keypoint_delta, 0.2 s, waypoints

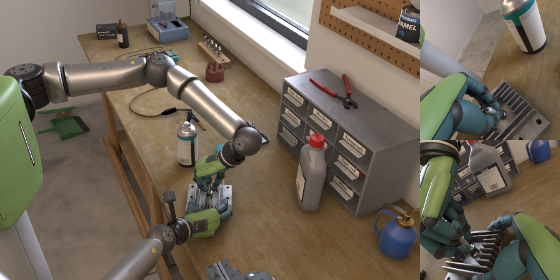R -11 852 827, 4 40 91, 100 -1 -4, 79, tips 15 2 124, 24 95 126, 6 96 125, -10 43 56, -22 42 51. L -6 824 870, 0 100 0, 95 0 -30, 4, tips 16 -36 124, 24 -53 125, 6 -56 126, -10 -43 56, -22 -42 51. Camera 887, 0 60 80, 100 1 0

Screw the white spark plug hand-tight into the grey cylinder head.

R500501500515499499485500500t500512500i500494501m498495500r500499500l500500500 L500500501508499506493499494t500504500i500495500m500496500r500500500l501501501
